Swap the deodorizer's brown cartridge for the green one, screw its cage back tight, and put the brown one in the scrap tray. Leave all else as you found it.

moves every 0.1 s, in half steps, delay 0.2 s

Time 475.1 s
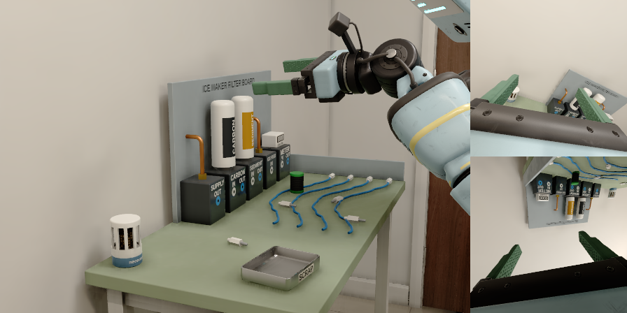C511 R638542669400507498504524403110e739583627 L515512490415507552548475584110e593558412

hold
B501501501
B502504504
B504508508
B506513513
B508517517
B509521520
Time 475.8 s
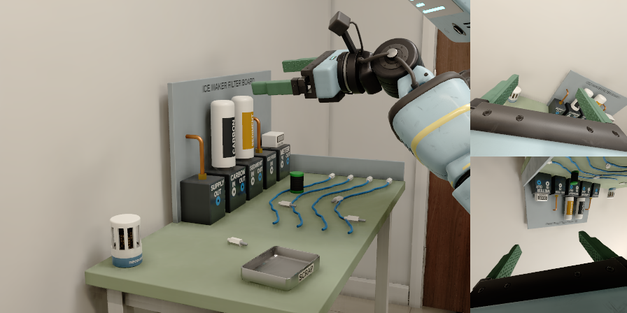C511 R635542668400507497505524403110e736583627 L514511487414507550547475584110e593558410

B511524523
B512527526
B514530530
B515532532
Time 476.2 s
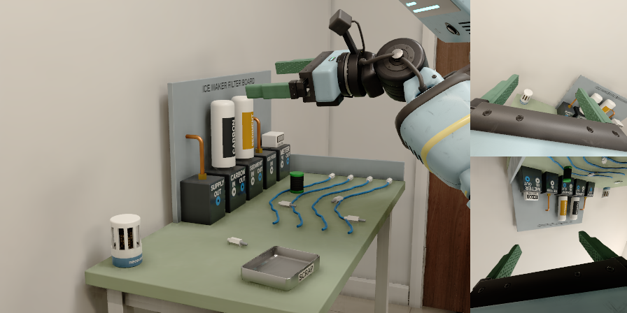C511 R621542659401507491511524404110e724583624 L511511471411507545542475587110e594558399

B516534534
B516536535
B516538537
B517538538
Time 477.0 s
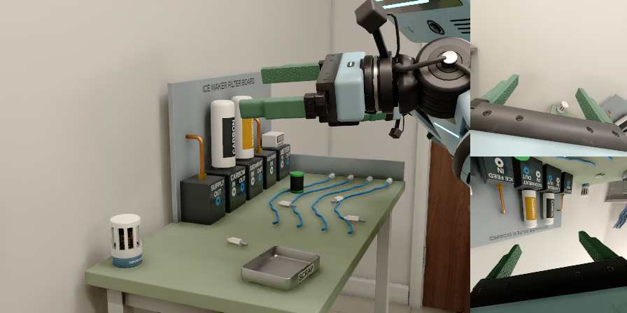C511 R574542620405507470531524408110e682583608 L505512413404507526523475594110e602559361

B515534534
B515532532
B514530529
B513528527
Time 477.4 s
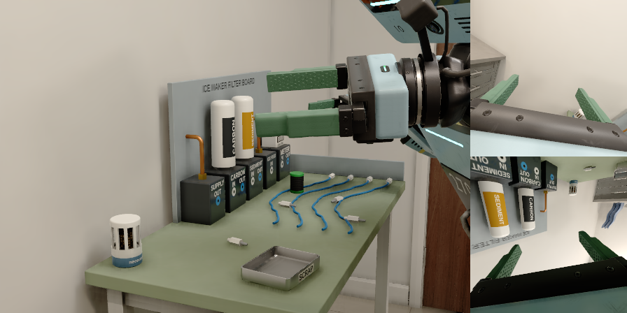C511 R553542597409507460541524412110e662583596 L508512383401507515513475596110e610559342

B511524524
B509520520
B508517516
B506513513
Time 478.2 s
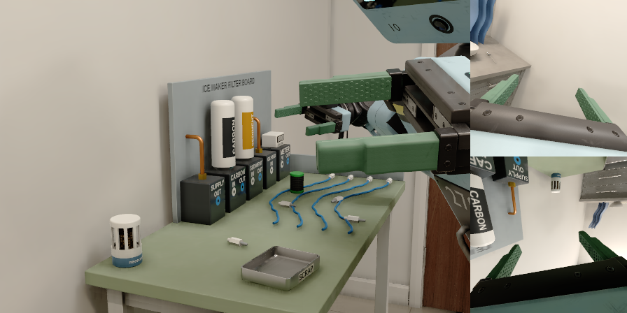C511 R532542567414507449551524418110e641583580 L514512350400507503501475597110e621559322

hold
hold
R482512497506498504500 L490518507498500498500
R462528495515494509497 L479540516496502494497
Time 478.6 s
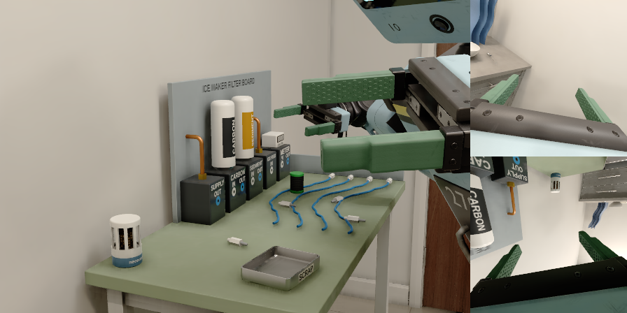C511 R532542567415507449552524418110e640583580 L514511350400507502500475597110e621558321

R437542486525488514500 L466562528493504490500
R424548477531484518495 L459572539491506489500
R438534476525486514500 L466556536493506490500
R463518481517492509500 L480532529496506494500e499452490
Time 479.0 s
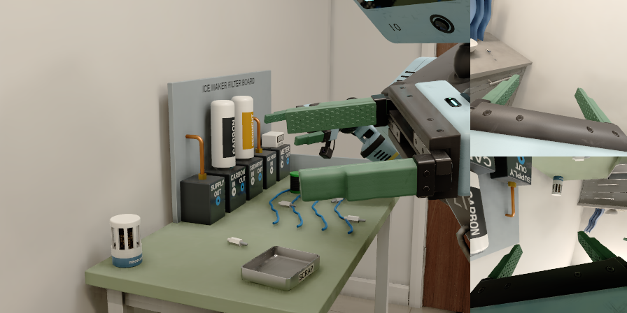C511 R524547565417507445554536424107e634585583 L510519353401511503501478598107e621557321

R475510482510494505500 L488520525498504496500
R477508482508494503500 L488520525498504496500
R475508484510492503500 L488520523498504496500e490468497
R475508484510492505500 L487518521498504496500e476500502
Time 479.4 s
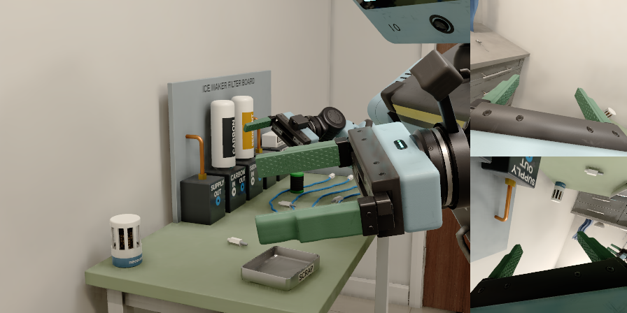C511 R514553561421509440556551434105e624586587 L504528360402517506503482598107e620547319

R475508480510492505497 L486518525498504496496
R457510463514488505497 L479526548496508494500
R438512440519480509497 L471536576491512493500
R428512421521474509500 L467538597491514493500
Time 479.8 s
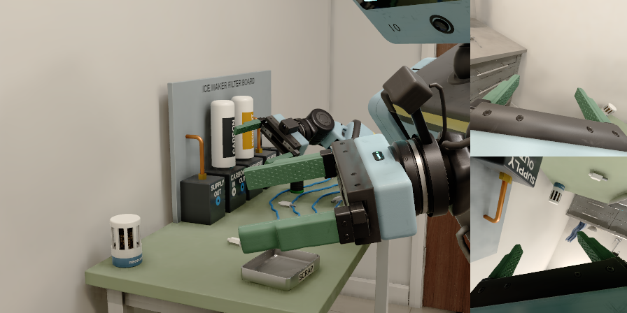C511 R508554557424511436558558442104e618585590 L502533365402519508505484599103e615547319

R430508411522472504500 L469536604491516493496
R444504416520474503500 L479530596494514494500
R459502431516478501500 L487522577496510496500
R468502442512482499497 L493516567498510498500e450530536
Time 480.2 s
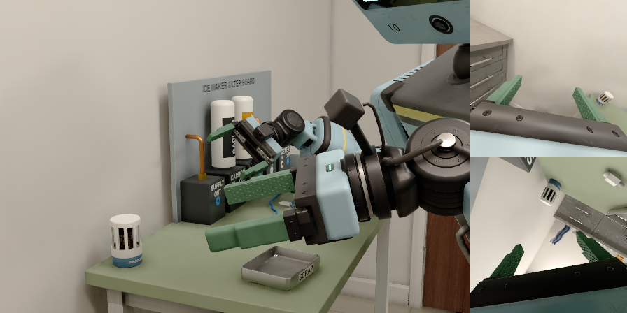C511 R493557540436518425563568463101e598576599 L495541384405526517514489598099e594562326

R470500446512482497495 L492516561498510498500e456528533
R474500450512484497500 L494516555498508498500
R479500457510486497500 L495514548498506498497
R481500459510486497500e442514476 L499510546498506500500
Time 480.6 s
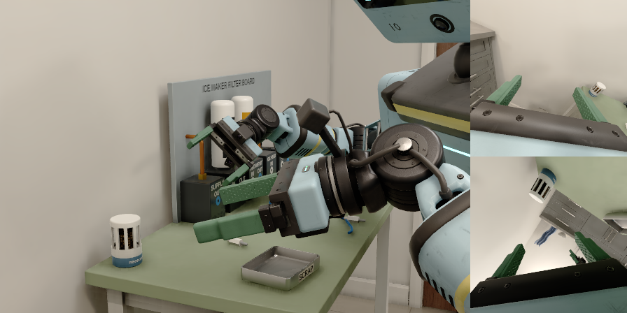C511 R485557526449527418568571481096e581562603 L492545400407529523522491597099e582569334

R481500455510486497500e437538462 L499512544498508500500
R480502451510486495500e430542453 L497514548498508498500
R478504439518480493500e409544432 L498518562498508498500
R473504428525474490500e389538410 L502522578498510500500
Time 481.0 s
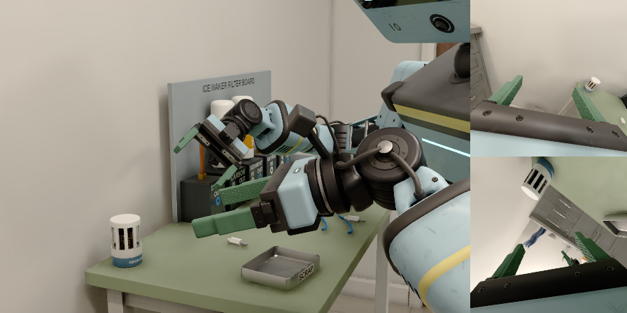C511 R481557517458534416571570494096e568563599 L492548410409530527527493596096e576572339

R470506422531474488497e383512400 L504526588498512500497
R471510424539472485500e387478402 L509532598498514500500
R469512434545472487500e395448407 L516536607496516500497
R466514450549474490500 L520540609496516500500
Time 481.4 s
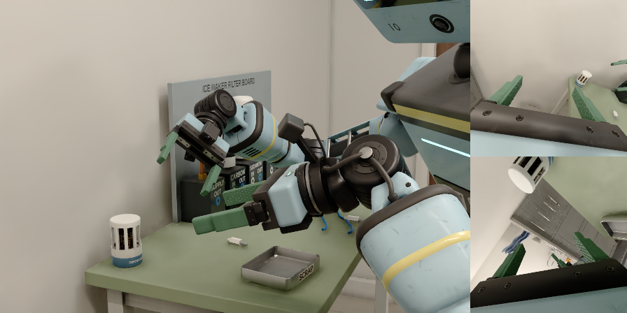C511 R475559503476551418575564518093e545570581 L492553427411531533533495594094e567577349

R464518468552474494500 L524542607498516502500
R461520487552474500500 L527544604500514502500
R458522505554474504497 L531546602500514502496e497540566
R457522521555474508500 L537550600498516502500e504540562
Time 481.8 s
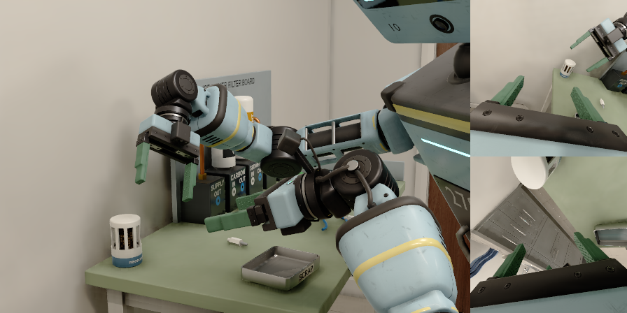C511 R467562491497579439572544554093e525557561 L495562450415532543544497590091e561584363

R454522535553472510500 L539550593498516504500
R447526550549470511500 L538548586500514504500
R448526554543472509500 L533544572500510502500
R461522547530480506500 L524532550500508500500
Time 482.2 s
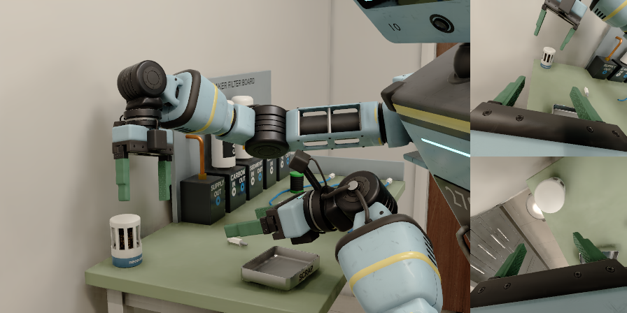C511 R458567495503597475557519580090e517543546 L503573472420530552554499584087e561592377

R476514530518488505500 L516518531500506500497
R489508513 L507508512500502500497
R496502502502498502500 L502500502502500500497
hold
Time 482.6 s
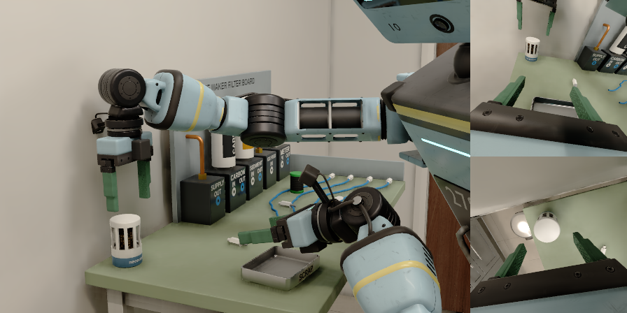C511 R450571504501600499543500590090e515537538 L508580484423530556559500581087e563596384

hold
hold
hold
R494516500500500500493
R490530501500500500485
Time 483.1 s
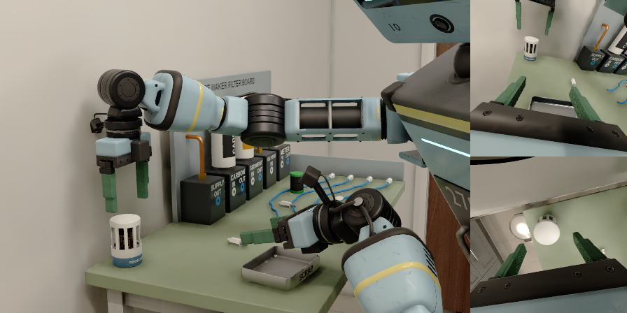C511 R449571504500600500542500591090e515537538 L509581484423529557559499581084e563597385

R490544499
R492550501500500500497
R496544500
R498530500
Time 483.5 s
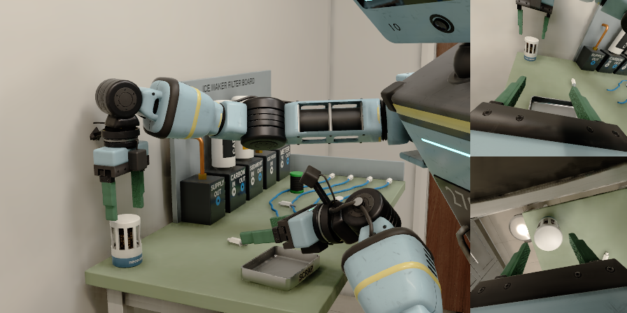C511 R448577504500600500542500591075e515540537 L509580484423529556559499581084e563597385

R500514500
hold
R500502500
hold
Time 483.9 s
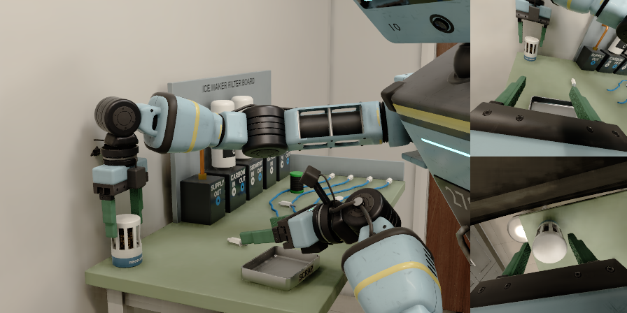C511 R447584505500600500542500591072e515543537 L509580484423529556559499581084e563597385

R500500500
hold
R500498500500500500460
R500500500500500500460
R500500500500500500460
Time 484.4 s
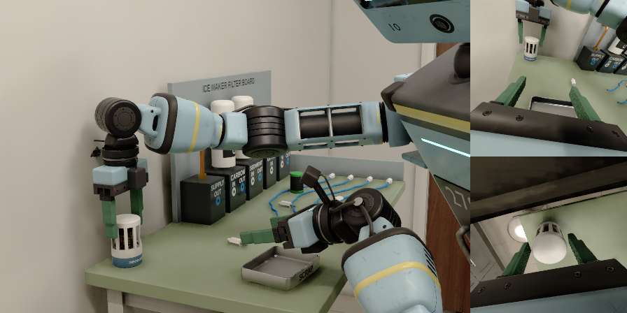C511 R447584505500600500542500591072e515543537 L509580484423529557559499581084e563597385

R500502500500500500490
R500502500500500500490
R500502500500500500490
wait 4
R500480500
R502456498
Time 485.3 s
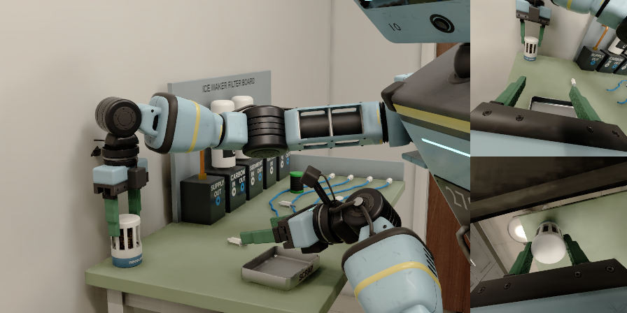C511 R447584505500600500542500591056e515543537 L509580484423529557559499581084e563597385

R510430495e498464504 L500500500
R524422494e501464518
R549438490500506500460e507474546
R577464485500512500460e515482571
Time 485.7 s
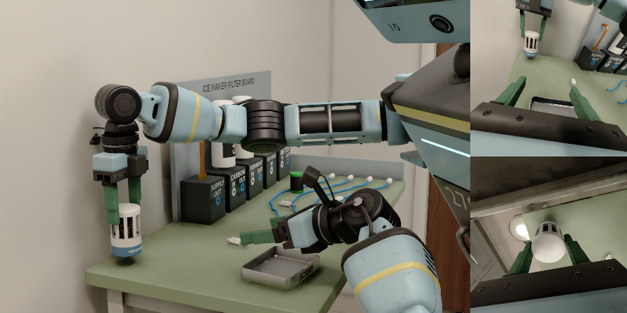C511 R448576504500600500542500591058e515539537 L508581484423529557559499581084e563597385

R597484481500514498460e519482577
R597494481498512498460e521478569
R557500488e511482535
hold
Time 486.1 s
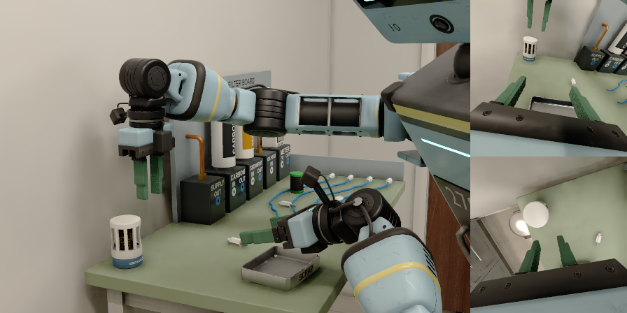C511 R463566501499600501548500588026e518534550 L508581484423529557559499581084e563597385

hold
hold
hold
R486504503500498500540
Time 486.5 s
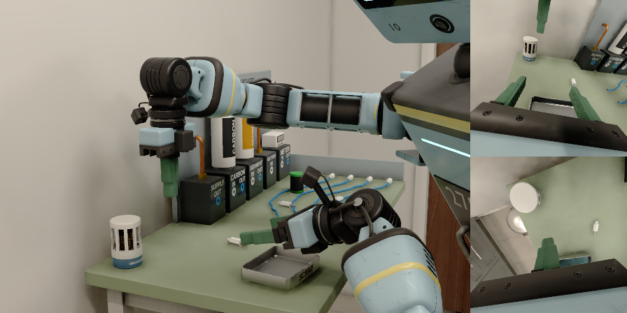C511 R470566499499600500550500586000e520532555 L508581484423529556559499581084e563597385

R466508506500496500540
R447514510500494500540
R431518511500492500540
R427520511500492502540
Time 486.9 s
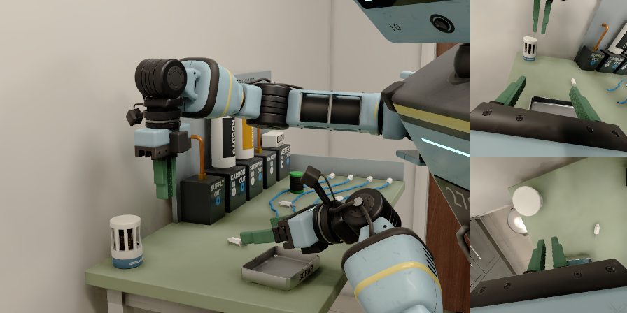C511 R467567500500600500549500587020e519532553 L509581484423529557559499581084e563597385

R431518511500492502535
R449514510500494502500
R466508506500496502500
R482502503
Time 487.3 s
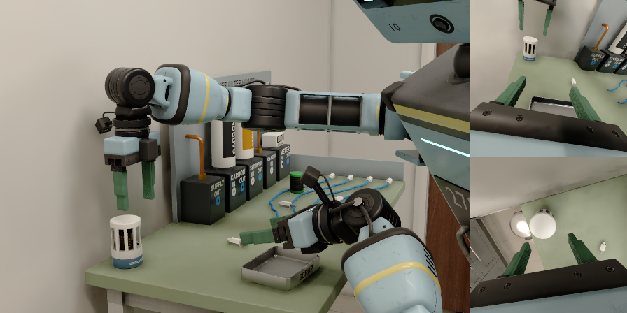C511 R452571503500600500544500590078e516532542 L508581484423529556559500581084e563597385

hold
R500500500
hold
R500502500500500500496
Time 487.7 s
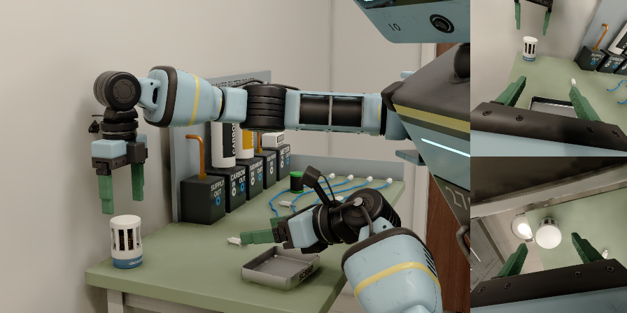C511 R447572503500600500542500591084e515531538 L509581484423529556559499581084e563597385

R500514500
R500528500500500500491
R502542500
R502548500
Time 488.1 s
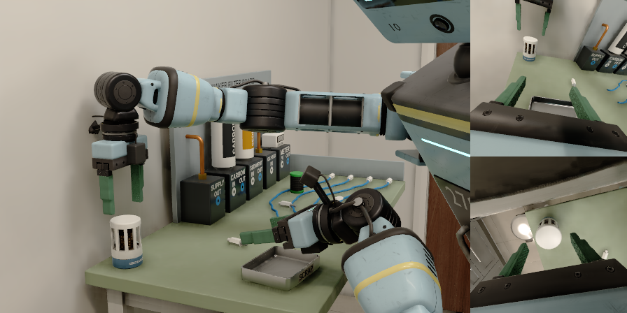C511 R447573503500600500542500591080e515532538 L509581484423529557559499581084e563597385

R500542500
R500528500e500506504
R500514500
R500502500500500500497
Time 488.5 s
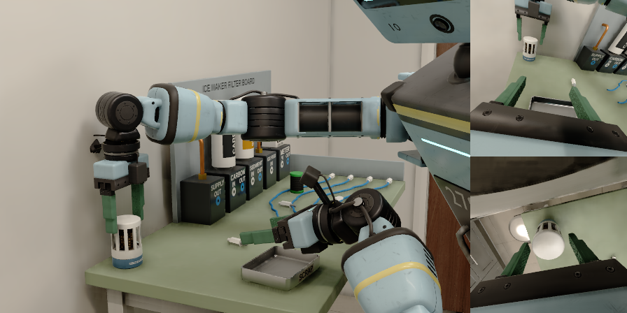C511 R448583503500600500542500591074e515537539 L508581484423529556559499581084e563597385

hold
hold
R500500500
hold
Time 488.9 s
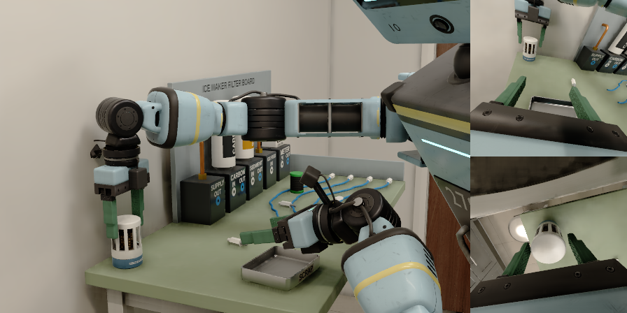C511 R448584503500600500542500591071e515537540 L509581484423529557559499581084e563597385

hold
R500500500500500500460
R500500500500500500460
R500500500500500500460
R500500500500500500490
R500500500500500500490
R500500500500500500490
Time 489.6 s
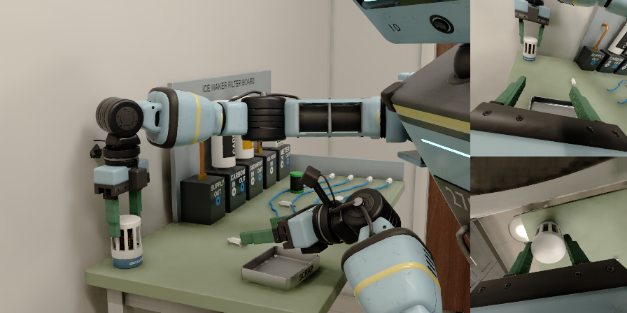C511 R448584503500600500542500591056e515537540 L509581484423529557559499581084e563597385

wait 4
R500480500
R502456500
R510432497
R524424494
R549438490500506500500
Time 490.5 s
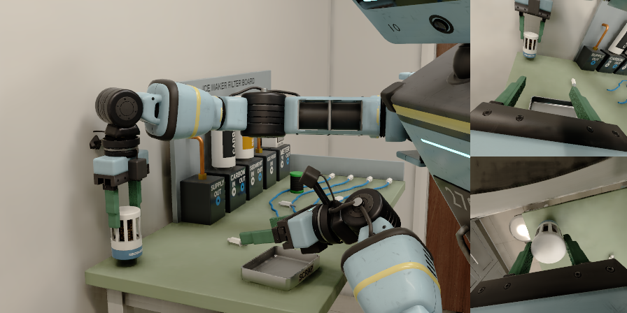C511 R448578503500600500542500591056e515535539 L508581484423529557559499581084e563597385

R577464486500512500500
R597482483500514498500e521498571
R609492480500514498500e523488567
R615496478500514498500e520494555
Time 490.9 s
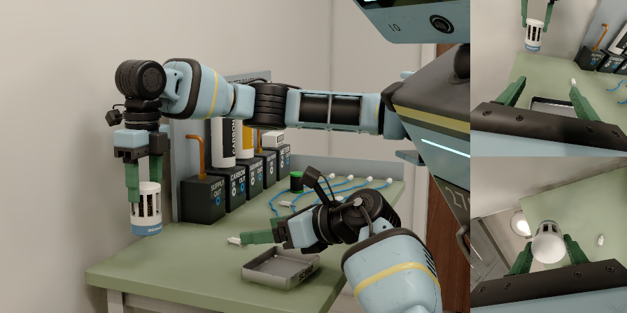C511 R461567501499600500547501588056e517531548 L508581484423529557559499581084e563597385

R615500478500514496500e519490545
R609500480500514496500e519484539
R599496481500512498500e514486527
R577500486500510498500e507496514
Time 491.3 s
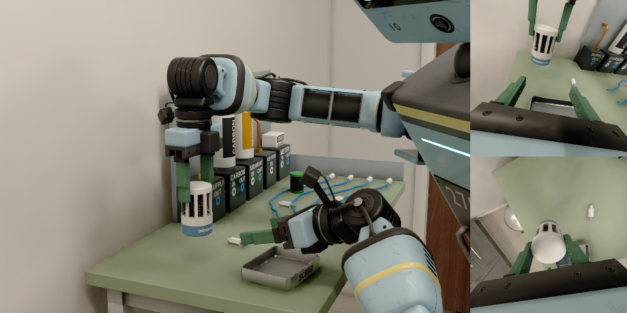C511 R485566496499600500556500583056e522529560 L508580484423529557559499581084e563597385

R549496490e505496508
R524500494500504498500e502496504
R508500497500502498500
hold
